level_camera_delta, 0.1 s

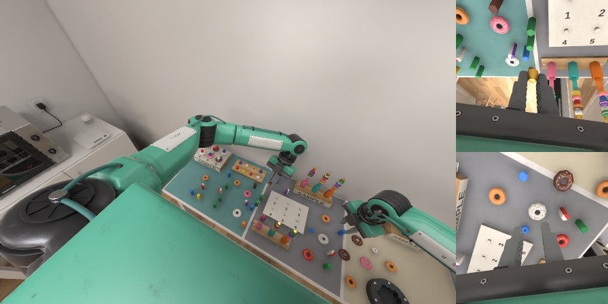R 461 640 178, 0 100 0, 10 0 -100, 25. L 197 621 363, -34 89 -32, 70 1 -72, 13. Base. Camera 791, 0 75 67, 100 0 0

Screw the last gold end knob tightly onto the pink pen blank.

R500500500 L490493475499461499494 B500500500
